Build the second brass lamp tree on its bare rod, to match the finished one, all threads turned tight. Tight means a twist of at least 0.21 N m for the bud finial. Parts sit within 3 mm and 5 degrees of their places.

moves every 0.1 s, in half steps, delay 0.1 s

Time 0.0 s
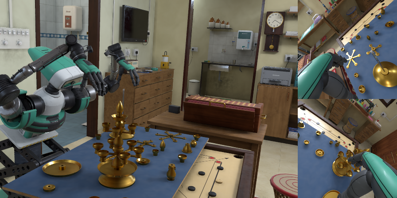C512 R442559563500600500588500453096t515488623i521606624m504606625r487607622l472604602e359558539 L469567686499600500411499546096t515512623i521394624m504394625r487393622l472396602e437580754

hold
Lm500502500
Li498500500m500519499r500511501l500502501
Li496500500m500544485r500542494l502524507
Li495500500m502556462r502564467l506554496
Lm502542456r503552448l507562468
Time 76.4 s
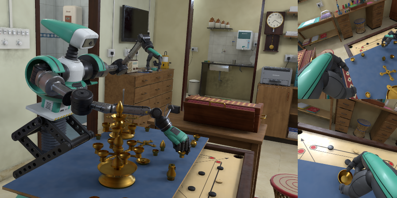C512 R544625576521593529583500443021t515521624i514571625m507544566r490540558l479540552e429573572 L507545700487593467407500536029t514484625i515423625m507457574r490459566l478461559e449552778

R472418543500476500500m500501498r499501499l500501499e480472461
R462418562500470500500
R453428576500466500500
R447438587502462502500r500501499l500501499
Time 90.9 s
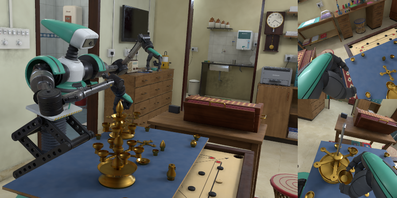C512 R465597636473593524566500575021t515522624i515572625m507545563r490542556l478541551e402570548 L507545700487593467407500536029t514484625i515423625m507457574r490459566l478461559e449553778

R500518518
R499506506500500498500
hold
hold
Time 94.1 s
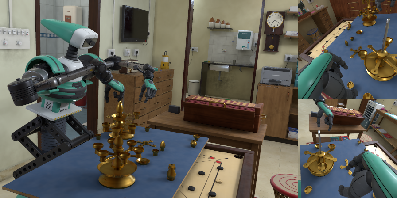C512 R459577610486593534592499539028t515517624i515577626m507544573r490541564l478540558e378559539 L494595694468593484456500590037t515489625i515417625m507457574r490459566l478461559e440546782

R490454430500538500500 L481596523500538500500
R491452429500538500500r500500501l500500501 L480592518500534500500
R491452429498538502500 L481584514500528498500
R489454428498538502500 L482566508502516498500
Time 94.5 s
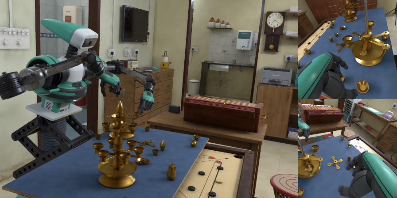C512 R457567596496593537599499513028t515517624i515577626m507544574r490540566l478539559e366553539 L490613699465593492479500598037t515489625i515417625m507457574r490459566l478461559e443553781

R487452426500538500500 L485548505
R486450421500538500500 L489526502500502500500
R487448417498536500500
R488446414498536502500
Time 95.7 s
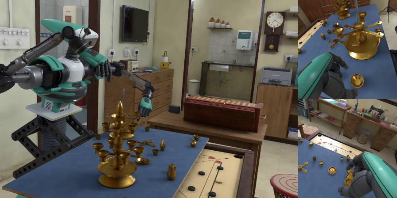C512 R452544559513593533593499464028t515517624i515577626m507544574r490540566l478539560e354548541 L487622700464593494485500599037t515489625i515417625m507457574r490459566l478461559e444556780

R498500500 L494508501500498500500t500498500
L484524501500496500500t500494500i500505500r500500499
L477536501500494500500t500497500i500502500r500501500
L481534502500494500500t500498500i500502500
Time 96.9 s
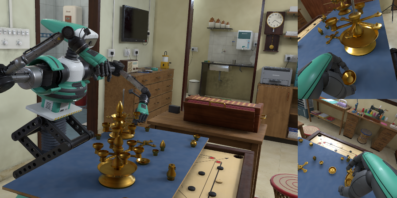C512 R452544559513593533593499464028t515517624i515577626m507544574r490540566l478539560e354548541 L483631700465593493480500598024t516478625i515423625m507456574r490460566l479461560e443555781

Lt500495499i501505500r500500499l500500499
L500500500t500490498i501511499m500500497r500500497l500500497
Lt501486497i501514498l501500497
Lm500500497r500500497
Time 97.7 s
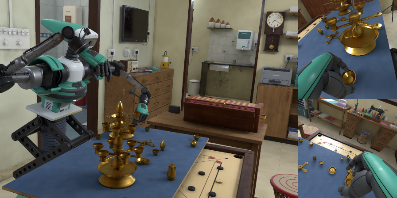C512 R452544559513593533593499464028t515517624i515577626m507544574r490540566l478539560e354548541 L483631699465593493480500598020t515476624i515426626m507456569r490460561l479460555e443555781

L500460500
L500448498m500500497r500499497l500500498
L499432494
L501414486500502500500t500485496m500500497l500499498
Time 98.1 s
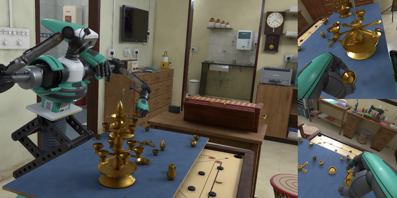C512 R452544559513593533593499464028t515517624i515577626m507544574r490540566l478539560e354548541 L483623699465593493480500598020t516476624i515426625m507456565r490459558l479460553e442551782

L503402476500504500500m500499498r499499499
L504396462500504500500
L506406442500504502500
L507422426500504502500r500499499l500499500e556584467
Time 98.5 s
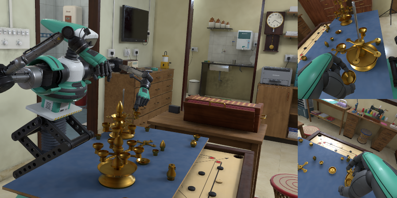C512 R452544559513593533593499464028t515517624i515577626m507544574r490540566l478539560e354548541 L484603693465594494482500598020t515476624i514426625m507455563r490458557l478459551e442549782

L505454419500504502500
L498486424500504500500
L490516451
L486530479
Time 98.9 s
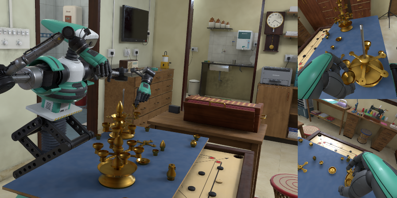C512 R452544559513593533593500464028t515517624i515577626m507544574r490540566l478539560e354548541 L484596678464593495485500599020t515476624i514426625m507455563r490458556l478458551e453565774

L490524498
L496510501
hold
hold
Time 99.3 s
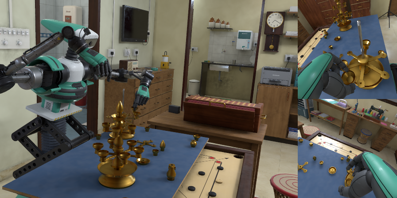C512 R452544559513593533593499464028t515517624i515577626m507544574r490540566l478539560e354548541 L483600677464593494484500599020t515476624i514426625m507455563r490458556l478458551e453567773

L487500503498500498500
L474502509
L469502512497500495500
L473502511495500495500
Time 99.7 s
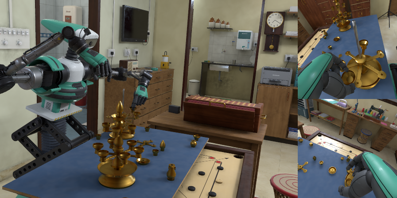C512 R452544559513593533593500464028t515517624i515577626m507544574r490540566l478539560e354548541 L479600678465594494484501599020t515476624i514426625m507455563r490458556l478458551e451565775

L478504508
L485506505
L491508502t500487497i502514497r500499499
L498510502
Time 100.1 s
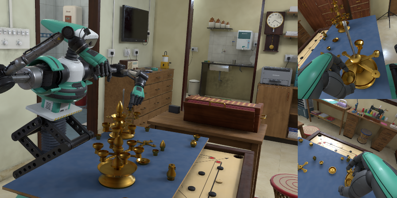C512 R452544559513593533593500464028t515517624i515577626m507544574r490540566l478539560e354548541 L475601679467594492485503599020t515476624i514426625m507455563r490458556l478458551e447558779

L500510500
L500510500
L500510500
L500508500
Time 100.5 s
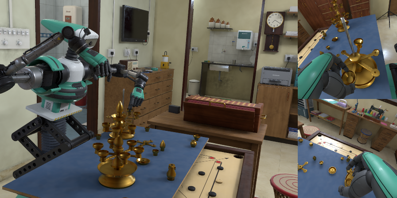C512 R452544559513593533593500464028t515517624i515577626m507544574r490540566l478539560e354548541 L475604679467594492485503599021t515476624i515426625m507455563r490457556l478458551e447558779

L500504500
hold
hold
Lt500489498i501510498
L500498500t500496500i501503500
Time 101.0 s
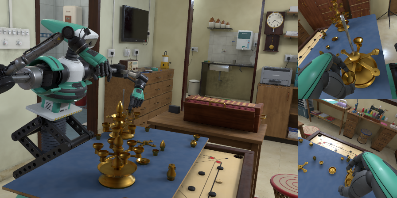C512 R452544559513593533593499464028t515517624i515577626m507544574r490540566l478539560e354548541 L475605679467594492485503599021t515476624i515426625m507455563r490457556l478458551e447559779

Lt500501500i500499500
L502494500t500501500i500499500
L516480501t500502500i500498500
L537464500500496500500t500499500i500501500
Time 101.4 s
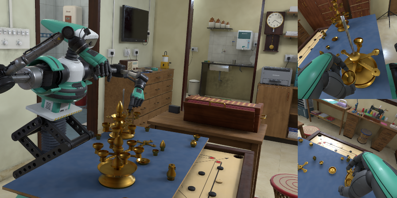C512 R452544559513593533593500464028t515517624i515577626m507544574r490540566l478539560e354548541 L476604679467594492485503599023t515478625i515424625m507455563r490457556l478458551e447559779

L566462496500486500500t500503500i500498500
L591472493500476500500t500510500i500492500m500501505r500502504l501502503
L604486491500468502500t500511500i500492500m500501506l500501503
L604496489500462502500i500495500m500500506r500502507l501502505
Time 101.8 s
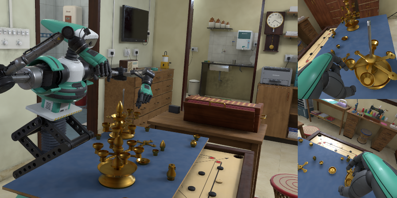C512 R452544559513593533593499464028t515517624i515577626m507544574r490540566l478539560e354548541 L490597678468594488473503596031t515483625i515420625m507456565r490458558l478459552e451564775

L599506488500460500500m500500506r500500504l500501503
L595510487500460500500m500501505r500500503l500500502
L588514488500460500500r500500502l500500502
L586516488500460500500m500500502r500500502
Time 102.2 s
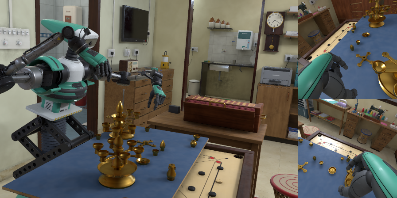C512 R452544559513593533593499464028t515517624i515577626m507544574r490540566l478539560e354548541 L510598676471593480449503586037t515489625i515417625m507456573r490459563l478460556e458571768

L584520489502460500500r500500502e522510472
L582520489502460498500r500500502l500500502
L580518488500460498500
L581522486500460500500r500501501
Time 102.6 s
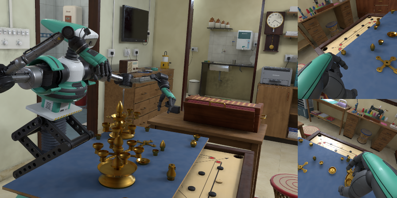C512 R452544559513593533593499464028t515517624i515577626m507544574r490540566l478539560e354548541 L527602673476593473427501569038t515489625i515417625m507456574r490459565l478460559e463574762

L583522487500458500500l501501501
L583524485500458498500
L585526485500460498500
L587528484500460500500
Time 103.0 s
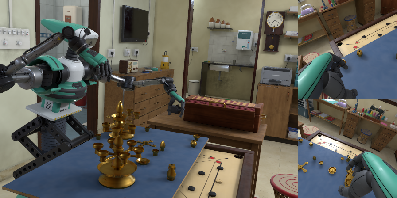C512 R452544559513593533593500464028t515517624i515577626m507544574r490540566l478539560e354548541 L544607670484593468411501546038t515489625i515417625m507456574r490460566l479461560e468577754

L592534483500460500500
L594538479500460498500
L586540479502466498500
L574540479502474498500
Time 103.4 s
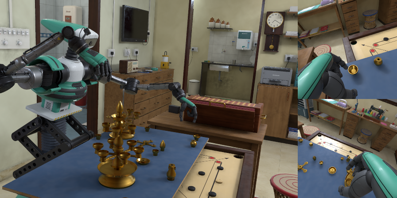C512 R452544559513593533593499464028t515517624i515577626m507544574r490540566l478539560e354548541 L563614666492593464402499521038t515489625i515417625m507456574r490460566l479461560e474579740

L551540482500484498500
L532536484500490498500
L514524493
hold
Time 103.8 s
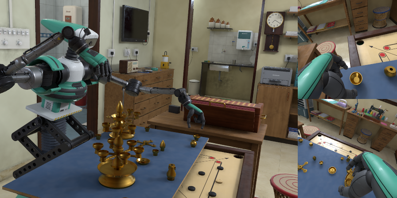C512 R452544559513593533593499464028t515517624i515577626m507544574r490540566l478539560e354548541 L573621663495593464401499510038t515489625i515417625m507456574r490460566l479461560e477579727

L500502502500500498500
hold
hold
L502516488500502500500
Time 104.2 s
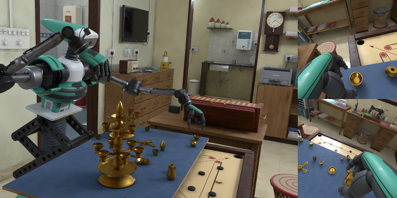C512 R452544559513593533593499464028t515517624i515577626m507544574r490540566l478539560e354548541 L573622663496593464401500510038t515489625i515417625m507456574r490460566l479461560e478580726

L505534478500504500500t501496500i501505500l500500499
L505540477500506500500t500498500i500502500
L503534484500506498500i500502500
L502526492t500493499i500506499m500500499r500500499
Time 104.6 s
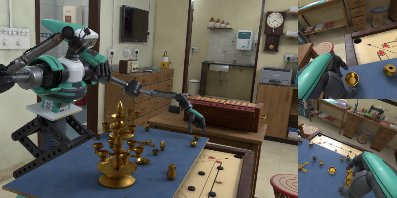C512 R452544559513593533593500464028t515517624i515577626m507544574r490540566l478539560e354548541 L574628659495593464401500514034t515487625i515420625m507456574r490460566l479461559e478581722

L499520496500502500500t500496500i500505500m499500500r500499500
L498512498t500496500i500505500l500500501
Lt500497500i500504500m500500501r500500501
Lt500496500i500499500
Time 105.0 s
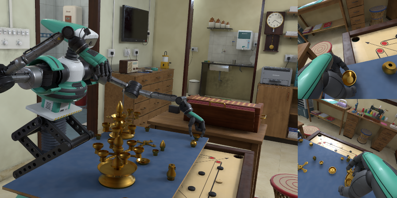C512 R452544559513593533593499464028t515517624i515577626m507544574r490540566l478539560e354548541 L574632658494593464401500515027t515482624i515424625m506456574r490459566l479461560e478581719

L500500500t500496500i500499500
Lt500496500
Lt500496500
Lt500499500i500502500
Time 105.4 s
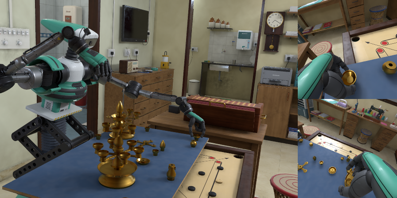C512 R452544559513593533593499464028t515517624i515577626m507544574r490540566l478539560e354548541 L574632658494593464401500515024t515478624i515424625m506456574r490460566l479461560e478582719

Lt500494499i500507499m500500498r500500498l500499498
Lt501489497i501513498m500500497r500500497l501500497
Lt501491498i501509499m500500497l501500497
Lt501490498i501510499m500500497r500500497l501499497
